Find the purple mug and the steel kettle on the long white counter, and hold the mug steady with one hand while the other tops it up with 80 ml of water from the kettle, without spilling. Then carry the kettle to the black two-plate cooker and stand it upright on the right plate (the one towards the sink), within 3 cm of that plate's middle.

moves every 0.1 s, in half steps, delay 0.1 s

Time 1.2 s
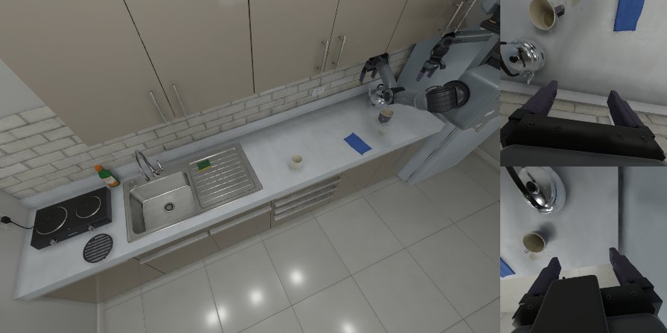C554 R811770630500600500593500537094e864674587 L701759622500600500407500463094e707731536

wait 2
R502500499 B501501500
R506500498 B501502500
R508500500 B502503500
R510500497 B502504500
R510500499 B503505500
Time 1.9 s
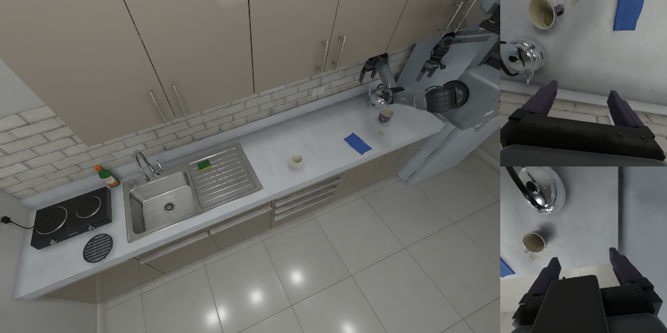C554 R812770630500600500593500537094e864674586 L700759622500600500407500463094e706731536

R514500498 B503506500
R516500498 B504507500
R518500497 B505508500
R520500497 B505509500
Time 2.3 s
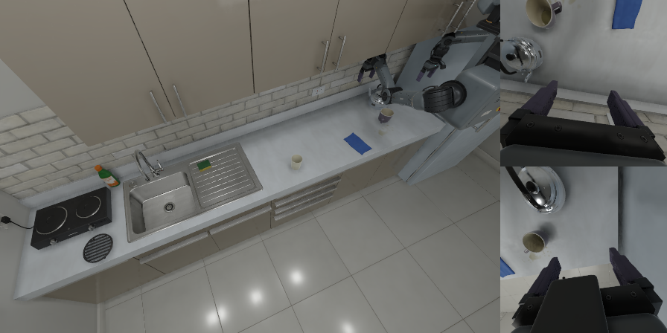C554 R812770630500600500593500537094e864674586 L697759623500600500407500463094e703731536

R520500497 B505510500
R524500496 B506510500
R524500498 B506511500
R526500497 B507511500
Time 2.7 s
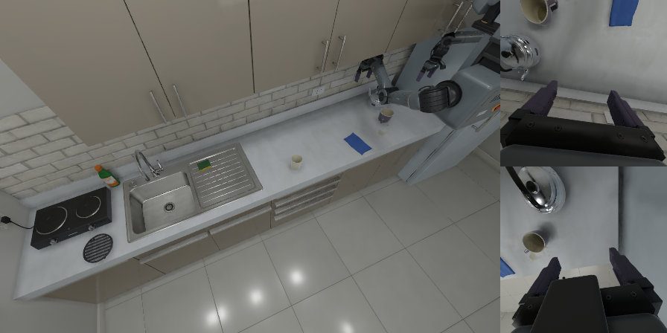C554 R812770630500600500593500537094e862675584 L692759623500600500407500463094e698731537

R527500493 B507512500
R528500497 B507513500
R528500497 B507513500
R530500496 B508513500
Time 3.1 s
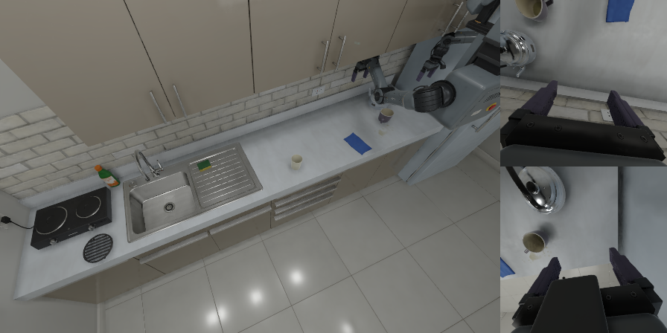C554 R812770630500600500593500537094e861675582 L686759624500600500407500463094e692731538

R532500496 B508514500
R532500496 B508514500
R531500494 B508514500
R534500495 B508514500
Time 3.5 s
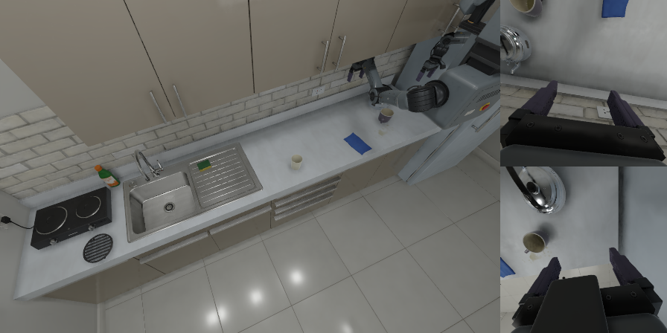C554 R811770630500600500593500537094e858676580 L679759625500600500407500463094e685731539

R532500496 B508515500
R531500494e518500483 B508515500
R532500496e516494483 B508514500
R532500496e516498483 B508514500
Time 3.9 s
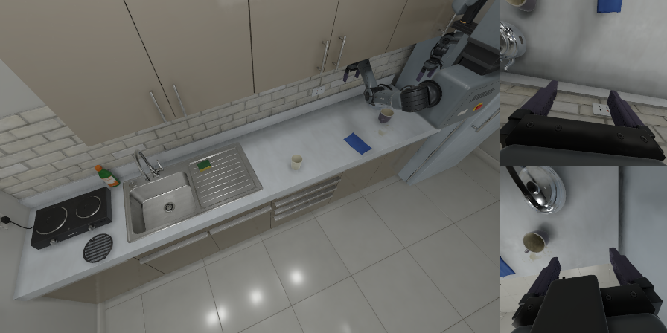C554 R811770630500600500593500537094e855677577 L671759626500600500407500463094e678731540

R532500496 B508514500
R530500494 B508514500
R530500496 B508513500
R528500497 B507512500
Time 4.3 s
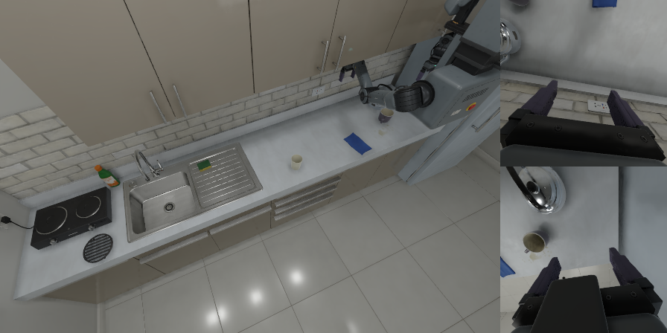C554 R811770630500600500593500537094e852677574 L664759627500600500407500463094e671731541

R528500497 B507512500
R526500495 B507512500
R524500496 B506511500
R522500496 B506510500
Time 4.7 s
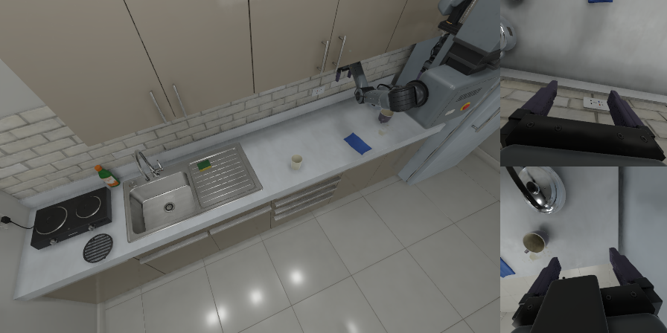C554 R811770630500600500593500537094e848678572 L658759628500600500407500463094e665731542

R522500496 B505509500
R518500499 B505509500
R518500497 B505508500
R516500498 B504507500
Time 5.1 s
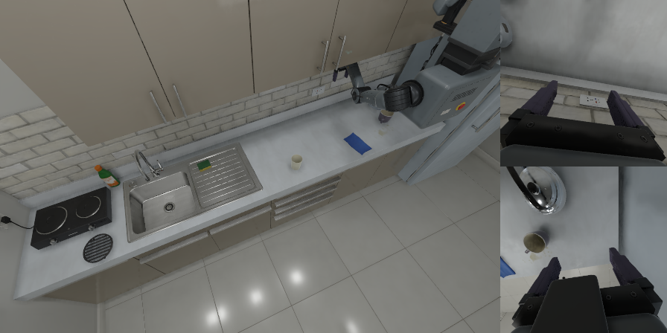C554 R811770630500600500593500537094e846679570 L653759629500600500407500463094e660731542

R514500498 B503506500
R512500497 B503505500
R510500497 B502504500
R508500500 B502503500
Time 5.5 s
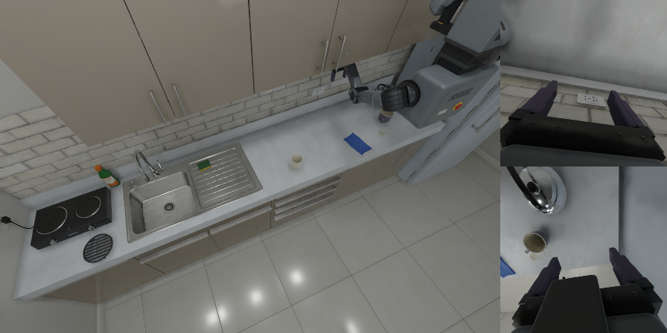C554 R811770630500600500593500537094e844680569 L650759629500600500407500463094e656731543

R506500498
B501501500
R502500499
hold
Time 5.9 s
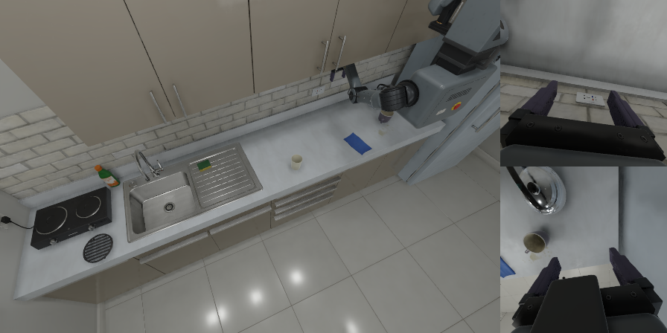C554 R811770630500600500593500537094e843680568 L649759629500600500407500463094e655731543

hold
hold
hold
R485508504499498513460 L512510482504490499460
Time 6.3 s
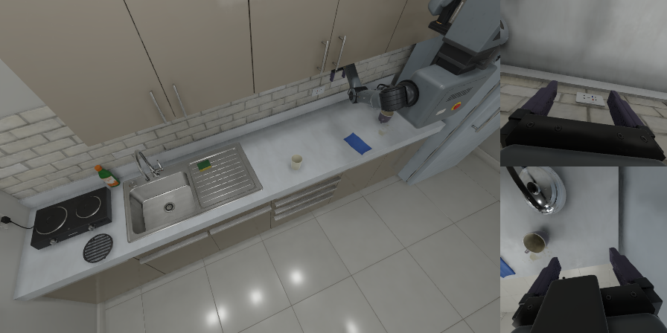C554 R811770630500600500593500537094e843680568 L649759629500600500407500463094e655731543

R467518507498494523460 L526522464510478499460
R458524505497494530460 L533532452512472499460
R451524511499494535500 L536532449512470499500
R451524511500492537467 L538534447512468499500
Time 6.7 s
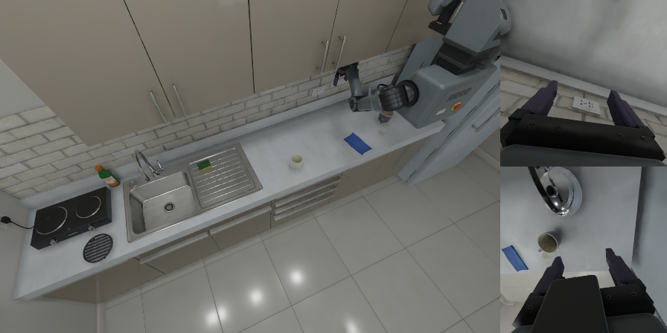C554 R803774631482598498590518540074e843681569 L655763622500600508415504448090e657741535

R451524509500492537500 L540534446514468498467
R449522509500492537500 L538534447514468498500
R451522511500492537500 L538534447514468498500
R451522511500494537500 L537532445514468498500
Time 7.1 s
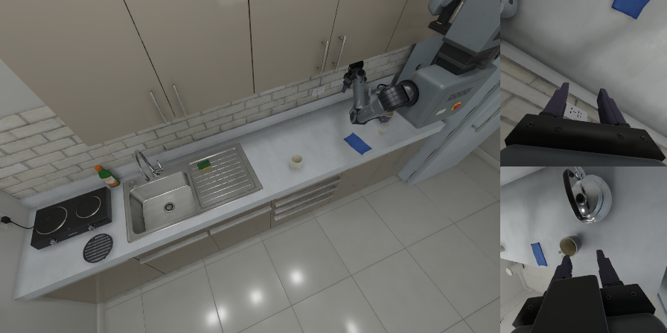C554 R792780633455589494578542545048e841684571 L664771610497598519431511429054e658754520

R451522509498494538500 L537532445514468498500
R451522509498492538500 L539534444514468496500
R453522510500492537500 L540536442513468493500
R455520510500494537500 L542536439513470486500
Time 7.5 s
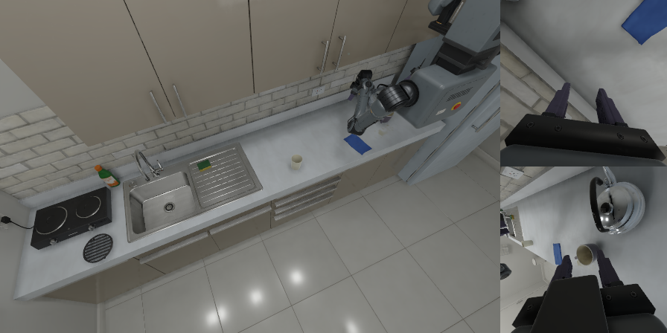C554 R781785635432573489560563548048e837688576 L673778597493596528451521416050e651762505

R456516507500496537500 L546538438512472482500
R462512504500500537500 L548538438511474480500
R469508500500506537500 L546536440513476478500
R477504498501510537500 L546536438512476476500
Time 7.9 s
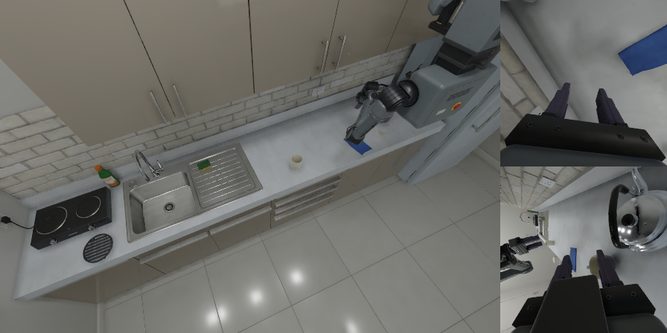C554 R772788637415551487539578549048e832698579 L683787584499593537474535410050e646766490

R481500497501512537500 L548536438510476477500
R482496496501514535500 L546536440511476479500
R484496496501516535500 L544536441513476478500
R487496497501516535500 L544534439510476477500
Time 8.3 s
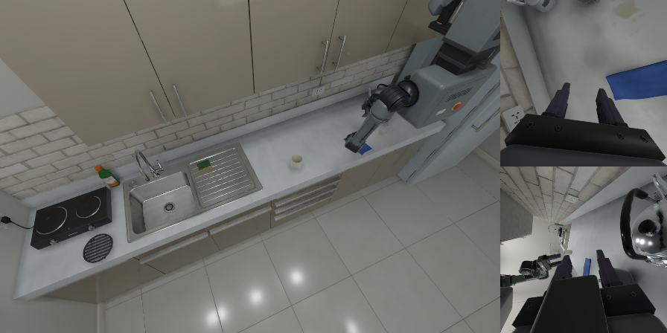C554 R768788636404526495521586546048e833711574 L694795570507589546498546411050e642767476

R486498495501514537500 L544534439507478473500
R487496497501514537500 L543532445505480472500e533500406
R488498495499516535500 L542530448503482470500e545494397
R489500499498520532500 L537526453500484469500e551486396
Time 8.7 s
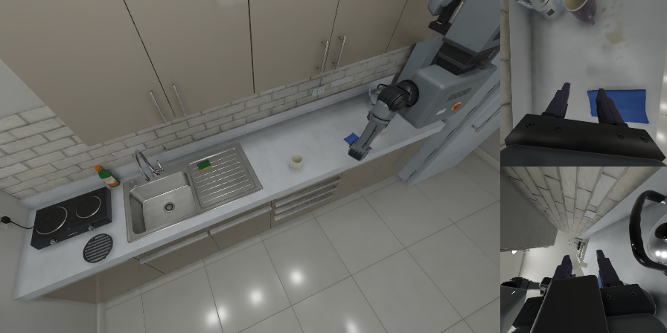C554 R765787635400499505501589545048e831726566 L704802557516584552523549416050e643766460

R490502501497524528500 L535524453498484468500e547478403
R491504504495530522500 L535524453496484468500e534474419
R491504506494534516500 L535526453496486468500e524474434
R493504506493536512500 L535526453498486468500e514474443
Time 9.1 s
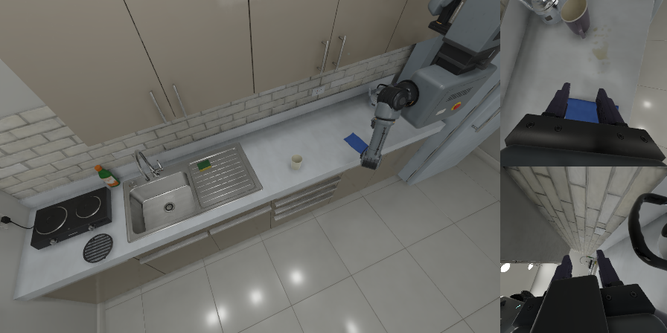C554 R763788635405481526494590543048e828739555 L712808547530579554544539419050e653762440

R495506505493536512500 L534524456498484468500e508474450
R495508505493534512500 L534522456498484468500e506476459
R495506505493534512500 L534522456496486468500
R497506505493536512500 L534522456496486470500
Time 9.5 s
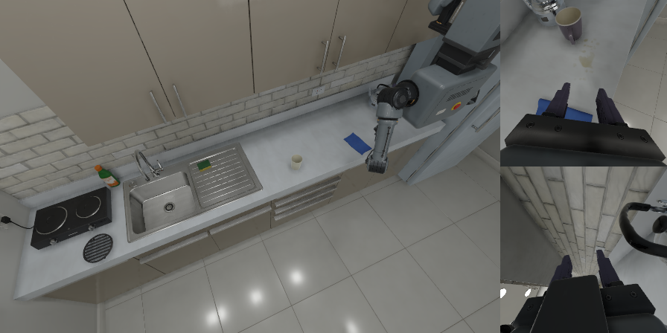C554 R762789636418475551497592539048e827745543 L720813537542571557561524425050e656756428

R497508505493536512500 L532522458499486471500
R497508503493534512500 L527520462499488473500
R497508503493534512500 L523516469498490476500
R497508503493536512500 L520514474497490480500
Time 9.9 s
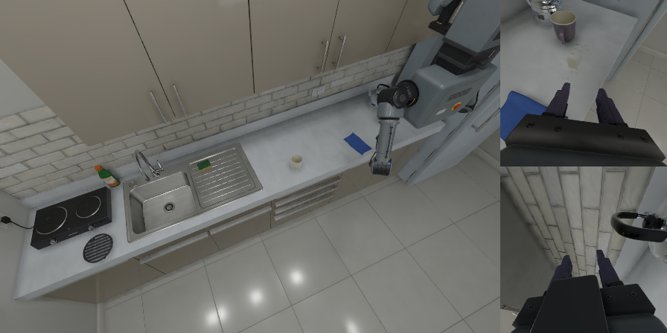C554 R762791637437472572498594535048e823752533 L727818528550562560572508431050e657752422

R499508502493536512500e464528466 L517510479498492484500
R499508502493534512500e459526471 L509506487
R499508502493534512500
R498508501491536513500 L500500500500500500500
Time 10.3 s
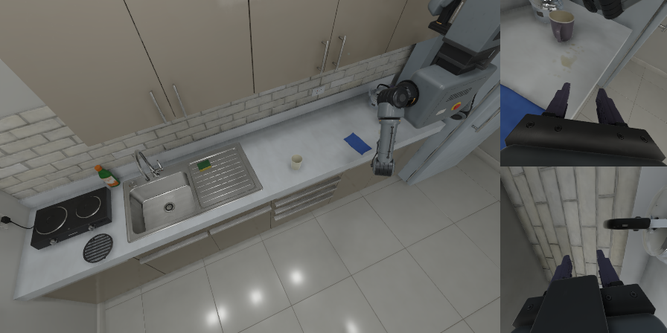C554 R761792638461472588498595530048e815758525 L730820525553558562576500435050e658751420

R500510500491536513500 L500500500
R500510500492534510500
R498508499492534510500
R499510498493536512500
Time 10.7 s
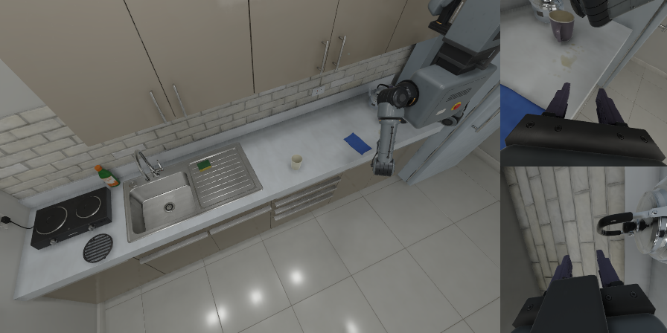C554 R761794638488476596497597524048e802764518 L730820525553558562576500435050e658750420

R499512498493536512500
R499510498493534512500
R499510496493534512500
R499510496493534512500e422506510
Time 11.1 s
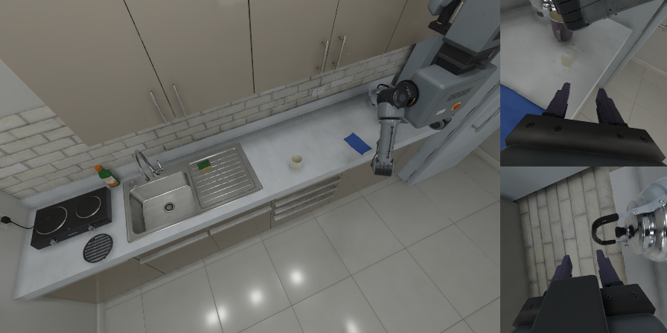C554 R761797637517482597494598520048e785768515 L730820525553558562576500435050e658750420

R499510496492534510500
R501508496494530510500
R499508496494526510500
R499508496494522508500
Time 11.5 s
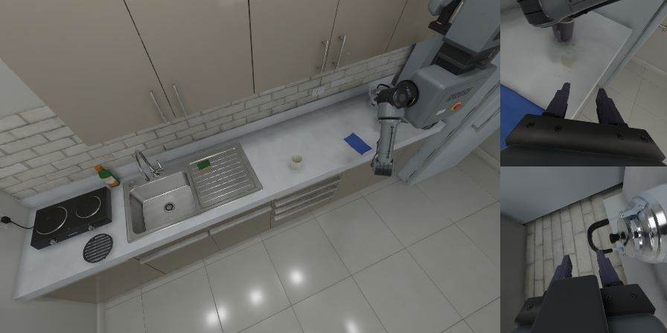C554 R761799636540489591490598517048e768769518 L730820525553558562576500435050e658750420

R497506497495518505500
hold
hold
R502500499500502500500
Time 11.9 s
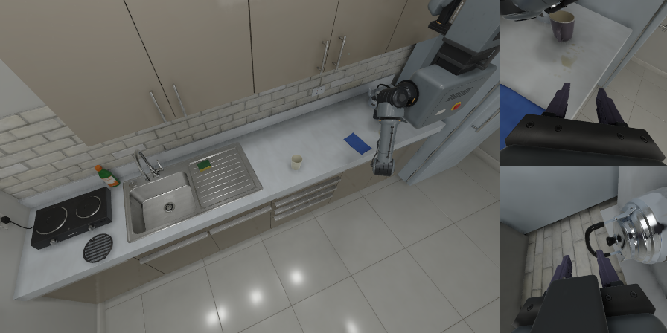C554 R761800636550493586488598515048e759767520 L729820525553558562576500435050e658750420

hold
hold
R515502519500498500500
R531506539
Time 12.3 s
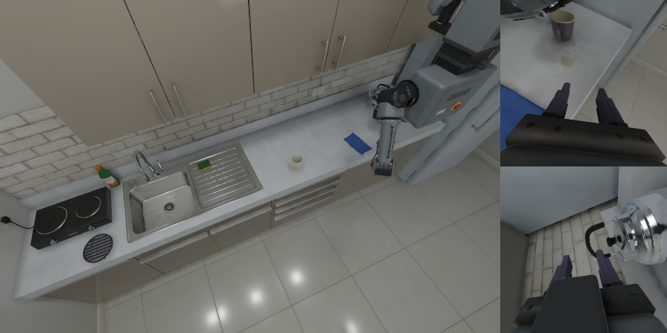C554 R761800636550493586488598515048e758767520 L730820525553558562576500435050e658750420

R539506552500498500500
R537506554501496502500
R534504551
R532502550
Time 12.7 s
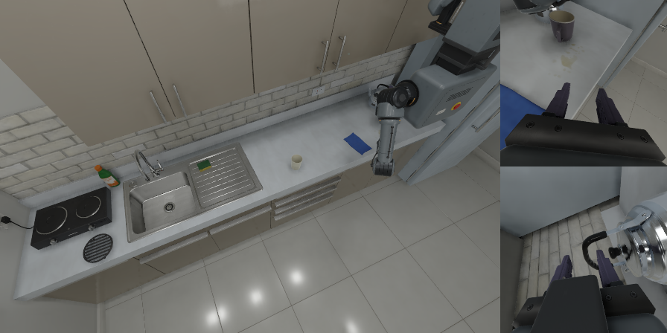C554 R769801647549493587488598515048e762767528 L730820525553558562576500435050e658750420

R526498545
R522496538
R516498529
R512498522
